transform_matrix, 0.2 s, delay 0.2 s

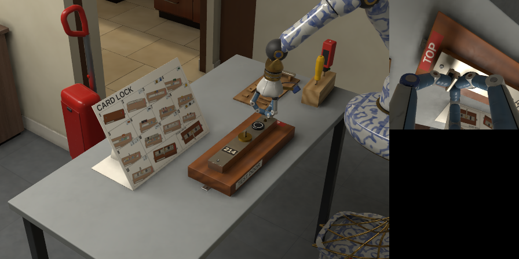R 417 332 105, 6 5 -100, 0 100 5, 6, tips 0 -14 132, 8 6 131, -7 6 131. Base. Camera -377 1779 1151, 50 -66 -56, -79 -61 0
matrix: -0.998 0.003 0.056 0.417 0.006 0.999 0.048 0.332 -0.055 0.048 -0.997 0.105; gripper: 0.006; thumb: 0.000 -0.014 0.132; index: 0.008 0.006 0.131; middle: -0.007 0.006 0.131
base: 0.000 0.000 0.000

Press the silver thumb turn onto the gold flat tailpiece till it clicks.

matrix: -0.998 -0.006 0.066 0.418 -0.002 0.999 0.051 0.332 -0.067 0.051 -0.996 0.095; gripper: 0.000; thumb: 0.000 -0.009 0.130; index: 0.006 0.002 0.129; middle: -0.004 0.001 0.128
